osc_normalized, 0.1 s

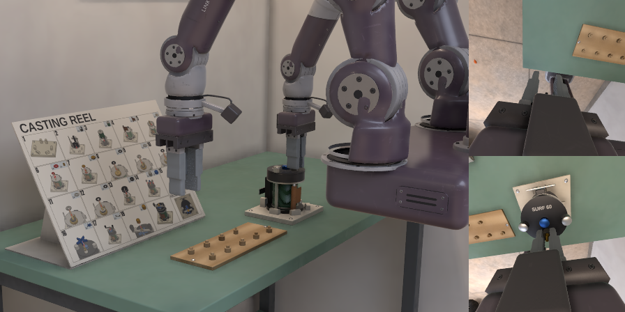R 439 -251 979, -1 0 -100, 2 -100 0, 13. L 362 251 1038, 0 0 -100, -1 -100 0, 32. Base. Camera -401 1183 1348, 57 -80 -21, -81 -58 1

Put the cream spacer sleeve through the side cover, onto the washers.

[0.003, -0.005, -0.006, 0.000, 0.000, 0.000, 0.82, 0.000, 0.000, 0.000, 0.000, 0.000, 0.000, 0.32, 0.000, 0.000, 0.000]
